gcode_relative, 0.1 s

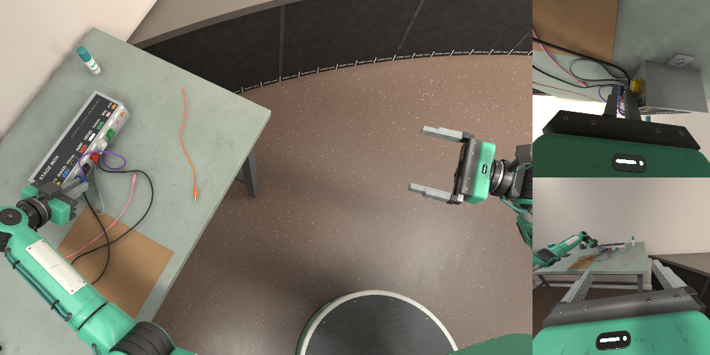R 509 -67 246, 56 82 -7, 83 -56 5, 110. L 743 660 44, 54 -46 -70, 68 73 4, 12. Camera 340 288 959, 30 -8 -95, -29 -96 -1

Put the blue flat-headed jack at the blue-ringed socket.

T2 G91 G1 X-2.5 Y1.5 Z2.3
